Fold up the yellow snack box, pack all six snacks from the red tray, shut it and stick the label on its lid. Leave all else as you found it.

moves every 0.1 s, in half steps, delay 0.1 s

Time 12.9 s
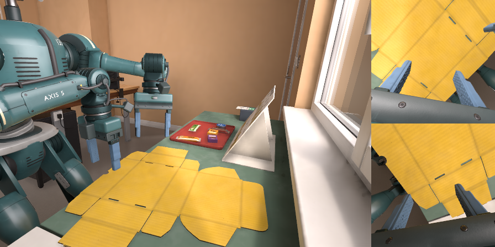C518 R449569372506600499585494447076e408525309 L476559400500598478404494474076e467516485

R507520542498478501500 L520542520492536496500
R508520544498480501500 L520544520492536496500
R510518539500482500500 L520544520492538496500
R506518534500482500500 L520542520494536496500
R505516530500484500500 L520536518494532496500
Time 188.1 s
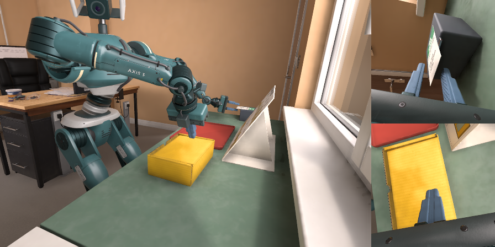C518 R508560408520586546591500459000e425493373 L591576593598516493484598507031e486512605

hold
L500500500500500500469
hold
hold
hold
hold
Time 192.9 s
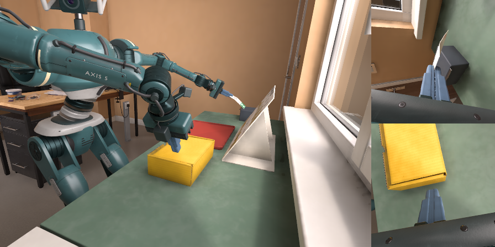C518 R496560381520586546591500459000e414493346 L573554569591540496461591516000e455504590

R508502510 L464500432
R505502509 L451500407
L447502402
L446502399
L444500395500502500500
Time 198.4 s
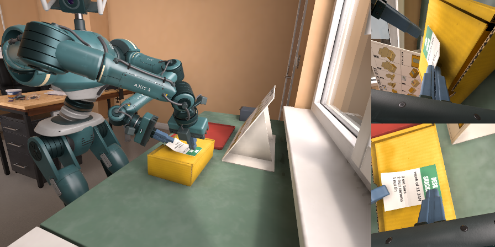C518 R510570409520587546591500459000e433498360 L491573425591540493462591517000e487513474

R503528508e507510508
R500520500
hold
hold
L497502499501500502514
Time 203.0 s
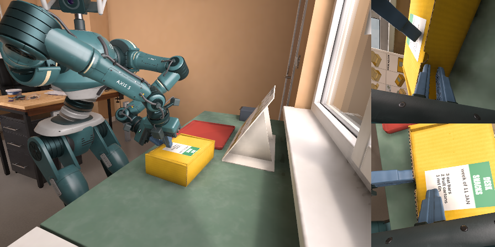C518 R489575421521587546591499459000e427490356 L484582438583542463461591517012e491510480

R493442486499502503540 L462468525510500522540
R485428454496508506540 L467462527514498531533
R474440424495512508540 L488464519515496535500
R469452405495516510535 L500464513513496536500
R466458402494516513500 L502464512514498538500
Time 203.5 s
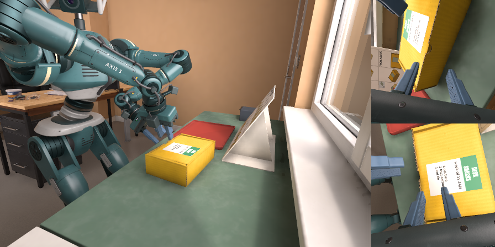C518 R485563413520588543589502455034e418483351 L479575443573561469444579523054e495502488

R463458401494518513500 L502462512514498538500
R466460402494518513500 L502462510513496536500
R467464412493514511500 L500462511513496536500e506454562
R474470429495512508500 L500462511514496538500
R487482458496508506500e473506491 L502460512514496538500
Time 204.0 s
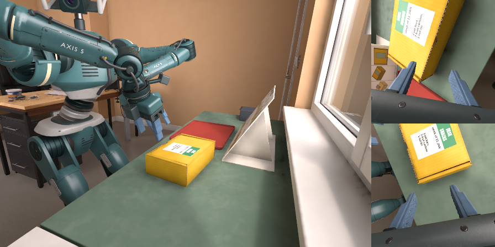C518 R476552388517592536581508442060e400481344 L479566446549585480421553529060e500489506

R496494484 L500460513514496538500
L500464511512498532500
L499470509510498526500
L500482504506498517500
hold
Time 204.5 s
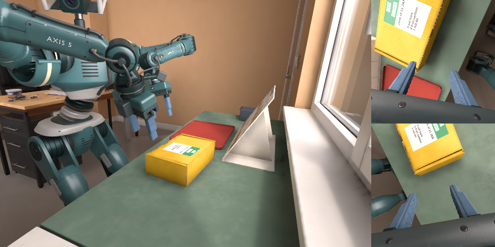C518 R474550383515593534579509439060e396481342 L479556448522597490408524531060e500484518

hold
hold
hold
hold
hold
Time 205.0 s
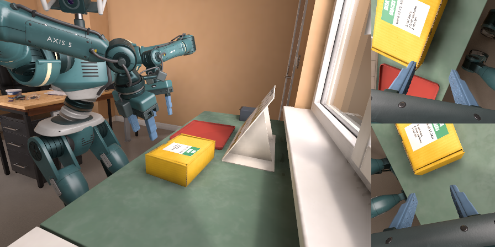C518 R474550383515593534579509439060e396481342 L479555448519598491407521531060e500484519

hold
hold
hold
hold
hold
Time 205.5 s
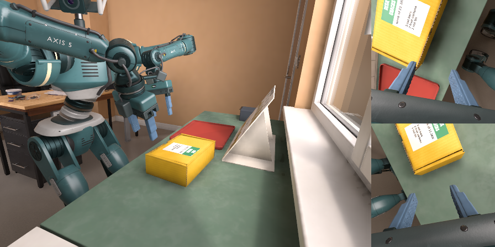C518 R474550383515593534579509439060e396481342 L479555448519598492407521531060e500484519

done
